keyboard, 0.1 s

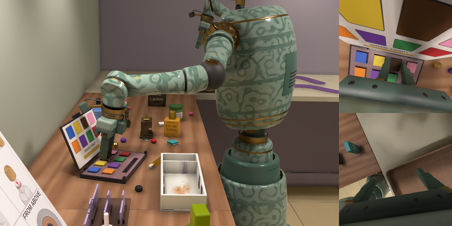R 157 260 2132, -26 96 4, 16 0 99, 110. L -180 468 1144, -17 98 4, 25 0 97, 28. Base. Camera 499, 1 28 96, 100 -2 0

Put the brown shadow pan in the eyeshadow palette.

L> f1 x5
